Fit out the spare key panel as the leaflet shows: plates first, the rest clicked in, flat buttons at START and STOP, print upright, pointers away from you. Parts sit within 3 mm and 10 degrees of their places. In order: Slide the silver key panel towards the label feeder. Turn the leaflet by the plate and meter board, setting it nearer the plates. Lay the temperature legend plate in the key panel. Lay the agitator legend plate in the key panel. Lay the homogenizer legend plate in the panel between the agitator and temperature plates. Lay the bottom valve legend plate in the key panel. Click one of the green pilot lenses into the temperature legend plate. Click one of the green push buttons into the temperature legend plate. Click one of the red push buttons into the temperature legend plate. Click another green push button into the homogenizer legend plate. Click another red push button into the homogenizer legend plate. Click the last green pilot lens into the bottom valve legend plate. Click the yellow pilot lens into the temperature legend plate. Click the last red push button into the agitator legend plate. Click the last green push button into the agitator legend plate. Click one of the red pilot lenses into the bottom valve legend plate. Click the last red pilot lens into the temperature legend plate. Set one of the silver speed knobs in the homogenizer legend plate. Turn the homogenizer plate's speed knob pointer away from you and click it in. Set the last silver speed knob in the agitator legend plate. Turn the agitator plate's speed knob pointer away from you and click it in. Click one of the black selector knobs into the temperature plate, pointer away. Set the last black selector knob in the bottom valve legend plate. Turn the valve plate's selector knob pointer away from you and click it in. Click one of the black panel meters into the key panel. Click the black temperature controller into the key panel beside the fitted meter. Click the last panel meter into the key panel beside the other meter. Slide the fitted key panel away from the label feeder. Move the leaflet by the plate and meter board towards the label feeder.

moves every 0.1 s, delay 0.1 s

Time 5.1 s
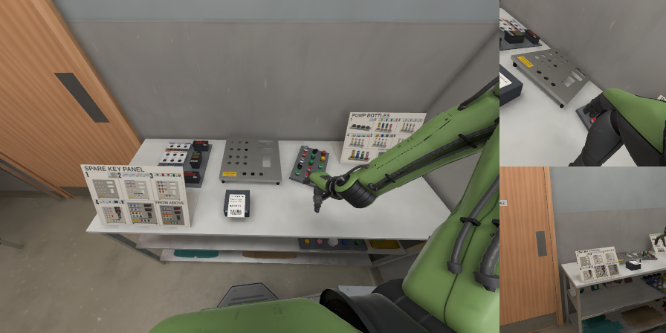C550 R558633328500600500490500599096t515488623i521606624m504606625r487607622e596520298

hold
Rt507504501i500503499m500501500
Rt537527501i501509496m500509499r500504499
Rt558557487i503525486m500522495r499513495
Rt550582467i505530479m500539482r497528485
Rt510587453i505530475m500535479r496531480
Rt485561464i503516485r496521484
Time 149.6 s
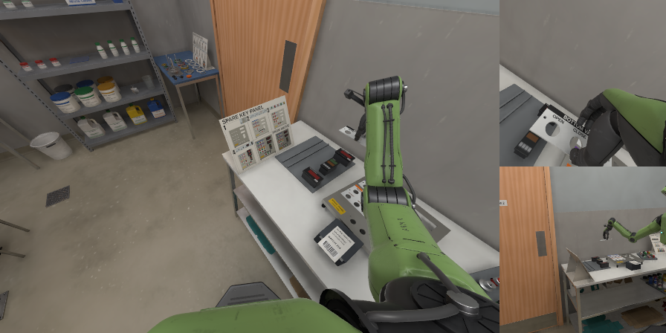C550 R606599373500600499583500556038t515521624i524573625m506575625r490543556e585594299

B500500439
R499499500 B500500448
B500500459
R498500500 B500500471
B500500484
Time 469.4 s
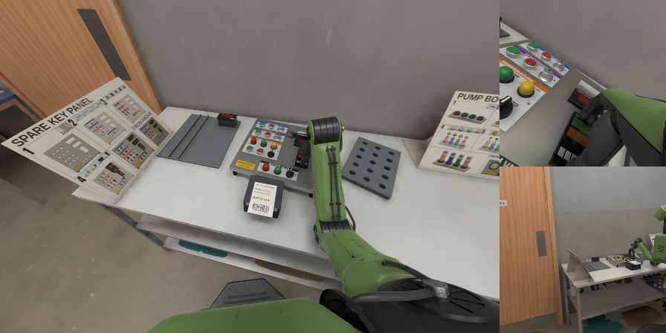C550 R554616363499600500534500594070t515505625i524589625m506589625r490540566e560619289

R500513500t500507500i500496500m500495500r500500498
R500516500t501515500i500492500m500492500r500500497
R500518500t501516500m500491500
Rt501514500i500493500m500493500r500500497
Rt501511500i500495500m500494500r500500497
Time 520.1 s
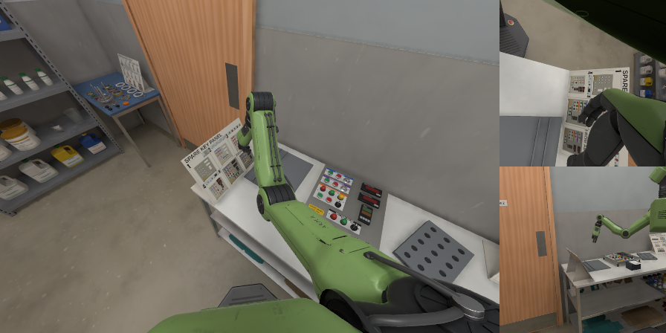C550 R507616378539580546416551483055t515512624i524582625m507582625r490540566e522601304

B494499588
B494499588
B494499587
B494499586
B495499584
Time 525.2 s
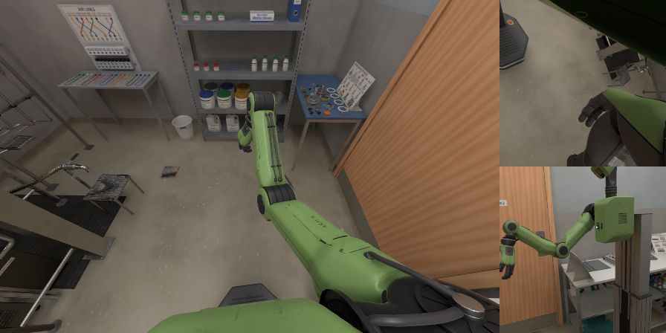C550 R508616379539580546416551484055t515512624i524582625m507582625r490540566e520601300

B567500498
B565500498
B562499498
B557499498
B553500499
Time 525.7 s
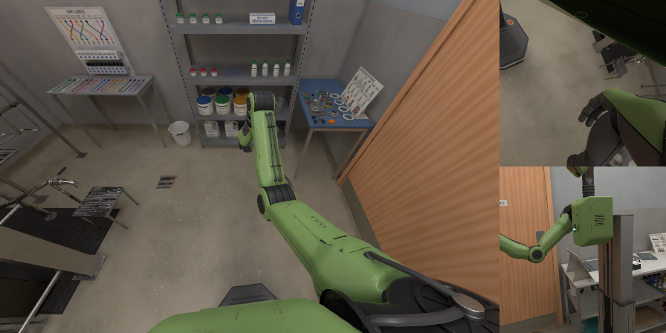C550 R508616378539580546416551484055t515512624i524582625m507582625r490540566e520601304

B549500501
B545500500
B539500499
B534500499
B528500499
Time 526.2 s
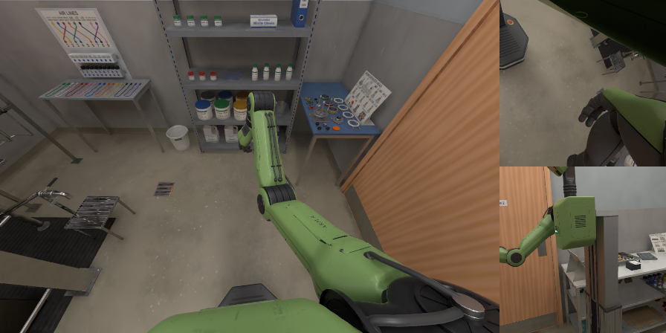C550 R508617378539580546416551484055t515512624i524582625m507582625r490540566e520601304

B523500499
B517500500
B511500500
hold
B501500497
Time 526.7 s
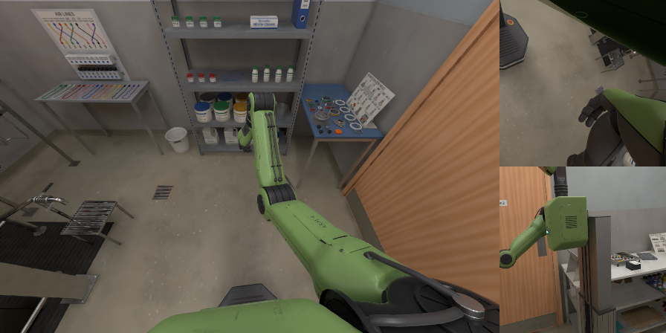C550 R508616378539580546416551484055t515512624i524582625m507582625r490540566e520601303

B500500492
B500500485
B500500479
R501501501 B500500472
B500500466
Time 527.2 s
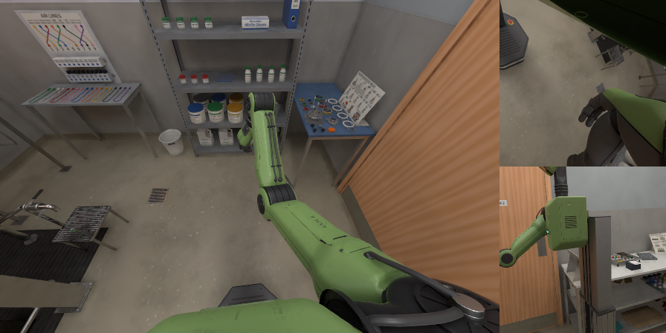C550 R508616379539580546416551484055t515512624i524582625m507582625r490540566e519601304

B500500460
B500500454
B500500448
R501500500 B500500443
B500500439
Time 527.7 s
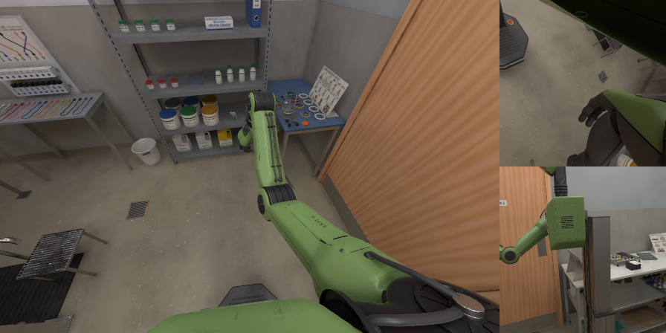C550 R508616379539580546416551484055t515512624i524582625m507582625r490540566e518601305

B500500434
B500500430
B500500426
B500500422
B500500419
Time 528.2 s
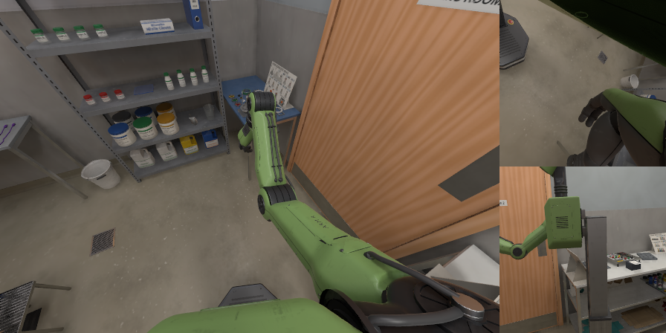C550 R508616378539579546416551484055t515512624i524582625m507582625r490540566e520601304

B500500417
R501499500 B500500416
B500500414
B500500413
B500500412
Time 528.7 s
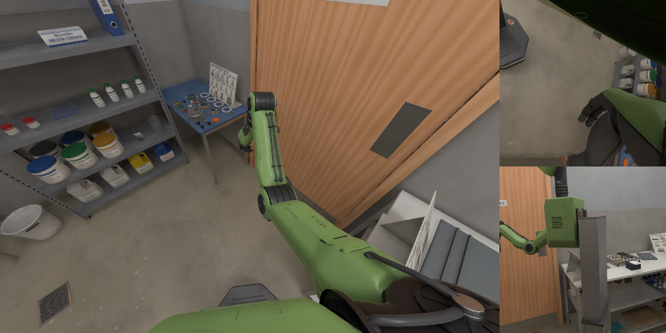C550 R509616379540579546416551484055t515512624i524582625m507582625r490540566e517601305

B500500412
B500500413
B500500413
B500500415
B500500417
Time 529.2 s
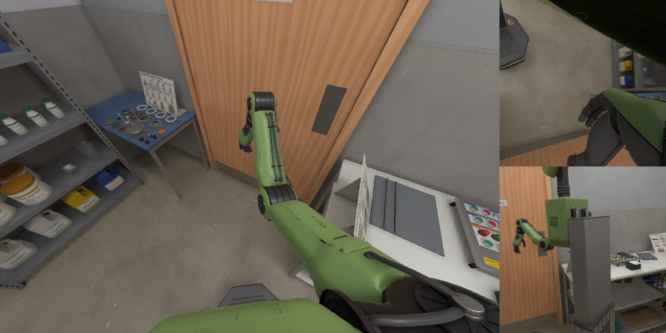C550 R509616379540579546416551484055t515512624i524582625m507582625r490540566e517601305

B500500420
B500500423
B500500427
B500500431
B500500435
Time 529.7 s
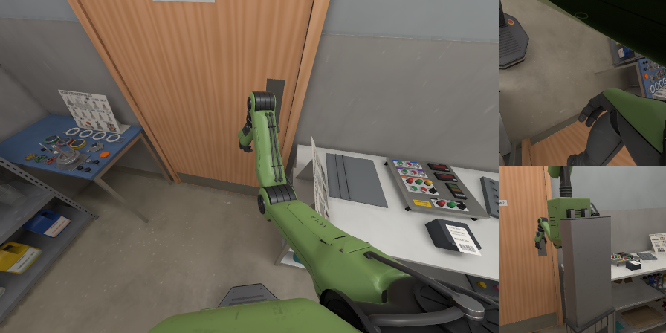C550 R508616379540579546416551484055t515512624i524582625m507582625r490540566e520601304

R499500500 B500500440
B500500445
B500500450
B500500455
B500500462
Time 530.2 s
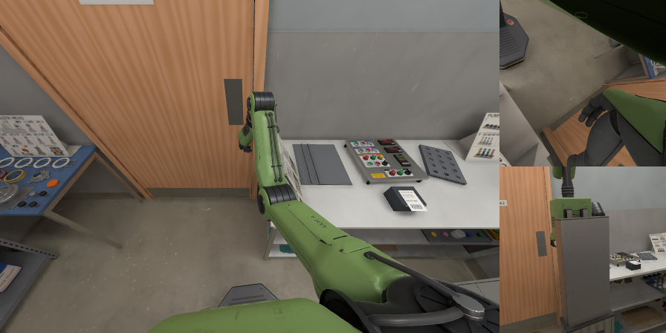C550 R508616379539580546416551484055t515512624i524582625m507582625r490540566e518601305

B500500468
B500500474
R499500500 B500500480
B500500487
R499500500
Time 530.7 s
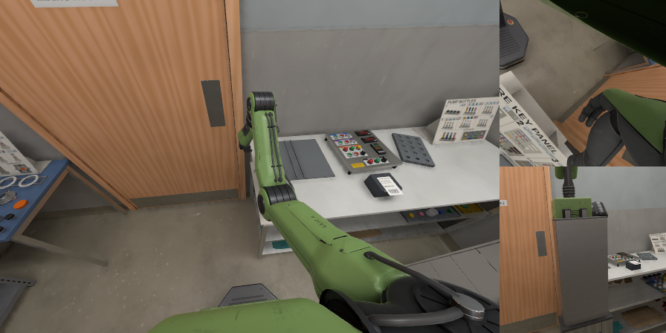C550 R508616379539580546416551484055t515512624i524582625m507582625r490540566e519601304

hold
hold
hold
hold
hold
R506521499500503500500
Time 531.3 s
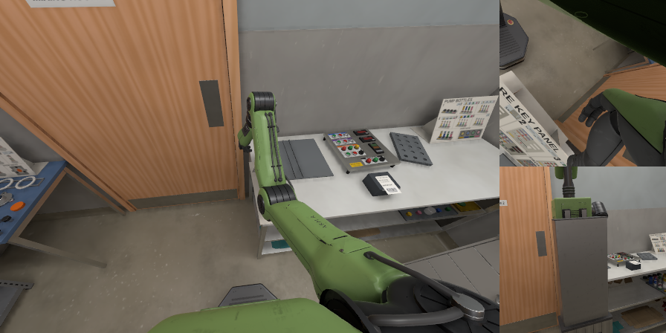C550 R508616379539580546416551484055t515512624i524582625m507582625r490540566e520601304

R512541499500505500500
R515544499500504499500
R515532501500502498500t500505500i500496500m500496500
R514527502500500498500t500506500i500495500m500495500
R512526502500500498500i500495500m500495500
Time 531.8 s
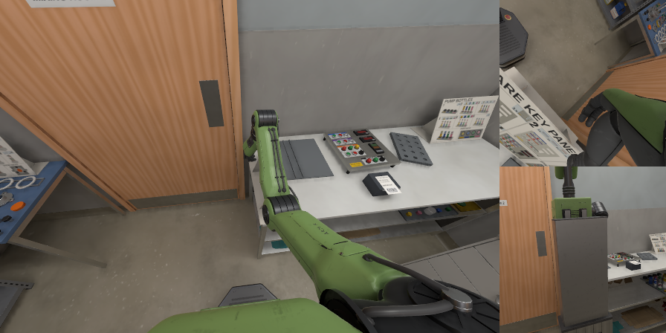C550 R514633378543579544416553488051t515514624i524580625m507580625r490540566e524609299

R511524501500500498500t500502500i500499500m500499500
R510520501501500498500t500509499i500496499m500496499r500501498
R508514501t500503500i500495500m500495500r500501500
R505509500500500499500t500503500r500500501
Rt500502501i500497501m500496501
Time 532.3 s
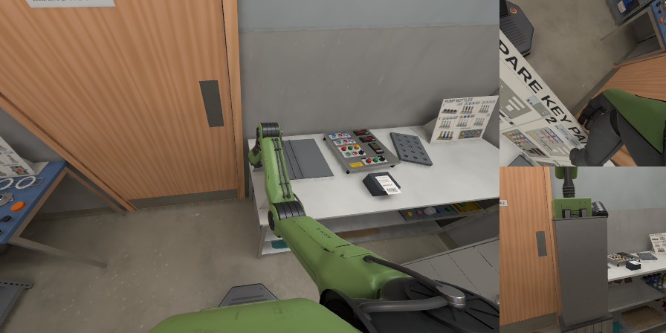C550 R519643379546577544417555489037t515522624i524574625m507574625r490541565e527612297

Ri500496500m500496500
Rt500503500i500495500m500495500
Rt499505500i500495500m500495500
Ri500495500m500495500
Rt500504500i500495500m500495500
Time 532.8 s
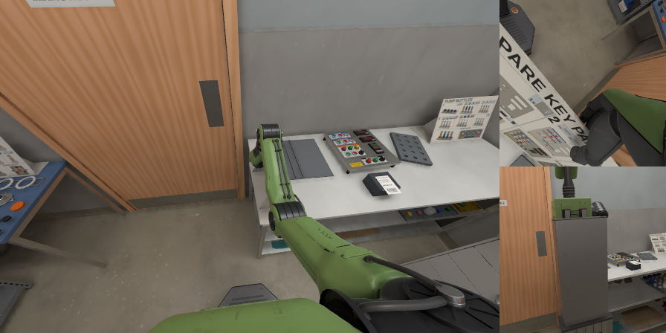C550 R520644379546577544418556489028t515525624i524567625m506567625r490540566e528612297

Rt500505500i500495500m500495500
R500500500t500505500i500495500m500495500
Rt500504500i500495500m500495500
Rt500505500i500495500m500495500
Rt500505500i500495500m500495500
